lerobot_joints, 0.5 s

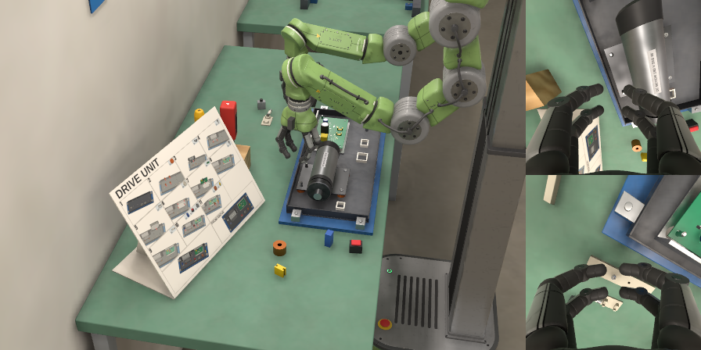R joints -5 -6 44 63 135 126 20, 503 -164 46, 0 -1 -100, -50 87 -1, 15, tips 18 -16 130, 18 15 131, -18 15 130, -18 -15 130. L joints 0 -16 45 89 106 163 86, 438 196 121, 0 0 -100, -94 35 0, 28, tips 18 22 147, 18 -22 146, -18 -22 147, -18 21 146. Torso joints 815. Base. Camera 201 1750 1246, 17 -78 -61, -98 -20 -2
{"right_j1.pos": -4.7, "right_j2.pos": -5.9, "right_j3.pos": 44.4, "right_j4.pos": 62.7, "right_j5.pos": 135.2, "right_j6.pos": 126.0, "right_j7.pos": 20.5, "right_grip.pos": 12, "right_thumb_x.pos": 18.3, "right_thumb_y.pos": -15.5, "right_thumb_z.pos": 130.3, "right_index_x.pos": 18.4, "right_index_y.pos": 15.4, "right_index_z.pos": 130.9, "right_middle_x.pos": -18.4, "right_middle_y.pos": 15.4, "right_middle_z.pos": 130.4, "right_ring_x.pos": -18.4, "right_ring_y.pos": -15.5, "right_ring_z.pos": 130.4, "left_j1.pos": -0.4, "left_j2.pos": -15.7, "left_j3.pos": 45.2, "left_j4.pos": 88.9, "left_j5.pos": 106.1, "left_j6.pos": 163.4, "left_j7.pos": 86.1, "left_grip.pos": 22, "left_thumb_x.pos": 18.0, "left_thumb_y.pos": 21.7, "left_thumb_z.pos": 146.7, "left_index_x.pos": 18.4, "left_index_y.pos": -22.2, "left_index_z.pos": 146.4, "left_middle_x.pos": -18.4, "left_middle_y.pos": -22.1, "left_middle_z.pos": 147.0, "left_ring_x.pos": -18.4, "left_ring_y.pos": 21.5, "left_ring_z.pos": 146.4, "t1.pos": 814.8, "forward.pos": 0.0, "left.pos": 0.0, "turn_left.pos": 0.0}

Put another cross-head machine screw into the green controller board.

{"right_j1.pos": -4.4, "right_j2.pos": -4.0, "right_j3.pos": 39.3, "right_j4.pos": 61.7, "right_j5.pos": 139.4, "right_j6.pos": 119.5, "right_j7.pos": 24.2, "right_grip.pos": 12, "right_thumb_x.pos": 18.3, "right_thumb_y.pos": -15.5, "right_thumb_z.pos": 130.3, "right_index_x.pos": 18.4, "right_index_y.pos": 15.7, "right_index_z.pos": 131.0, "right_middle_x.pos": -18.4, "right_middle_y.pos": 15.6, "right_middle_z.pos": 130.5, "right_ring_x.pos": -18.4, "right_ring_y.pos": -15.7, "right_ring_z.pos": 130.5, "left_j1.pos": -0.4, "left_j2.pos": -15.8, "left_j3.pos": 45.2, "left_j4.pos": 88.9, "left_j5.pos": 106.1, "left_j6.pos": 163.4, "left_j7.pos": 86.1, "left_grip.pos": 22, "left_thumb_x.pos": 18.0, "left_thumb_y.pos": 21.3, "left_thumb_z.pos": 145.9, "left_index_x.pos": 18.4, "left_index_y.pos": -22.3, "left_index_z.pos": 146.3, "left_middle_x.pos": -18.4, "left_middle_y.pos": -22.3, "left_middle_z.pos": 146.9, "left_ring_x.pos": -18.4, "left_ring_y.pos": 21.4, "left_ring_z.pos": 146.3, "t1.pos": 814.8, "forward.pos": 0.1, "left.pos": 0.0, "turn_left.pos": 0.0}
